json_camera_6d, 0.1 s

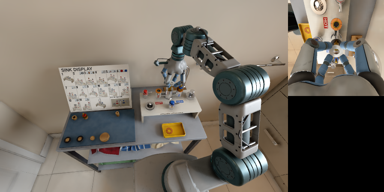R 156 -78 701, 0 65 76, 64 -59 49, 37, tips 0 -27 157, 29 0 157, 0 28 157, -27 0 157. Base. Head -5 50. Camera 726, 0 -64 -77
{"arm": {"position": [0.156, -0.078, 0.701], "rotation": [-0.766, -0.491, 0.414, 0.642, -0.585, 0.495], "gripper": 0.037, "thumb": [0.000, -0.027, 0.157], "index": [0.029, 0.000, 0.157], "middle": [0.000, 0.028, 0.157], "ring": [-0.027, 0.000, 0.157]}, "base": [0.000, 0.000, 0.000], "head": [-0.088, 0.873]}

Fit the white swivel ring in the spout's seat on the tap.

{"arm": {"position": [0.155, -0.073, 0.706], "rotation": [-0.767, -0.491, 0.414, 0.642, -0.585, 0.495], "gripper": 0.022, "thumb": [0.000, -0.020, 0.154], "index": [0.014, 0.001, 0.151], "middle": [0.001, 0.015, 0.151], "ring": [-0.014, 0.001, 0.152]}, "base": [0.000, 0.000, 0.000], "head": [-0.087, 0.873]}
